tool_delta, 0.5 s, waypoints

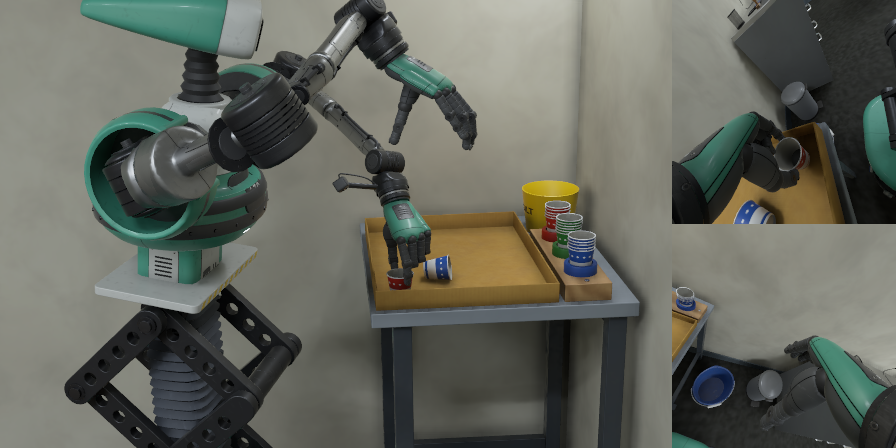R 133 361 1485, 0 100 0, 96 0 -28, 96, tips 15 -12 123, 21 106 124, 4 106 125, -13 107 122, -28 104 102. L 97 693 1763, 0 100 -1, -34 1 94, 29, tips 15 -17 125, 15 -77 126, 6 -43 74, -9 -41 66, -21 -39 60. Base. Camera 748, -1 32 95, 100 4 0

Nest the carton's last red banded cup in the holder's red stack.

R500499500500500500500 L500500500499499499483t501494499i500506499m500500495r499500494l500500496 B500500500
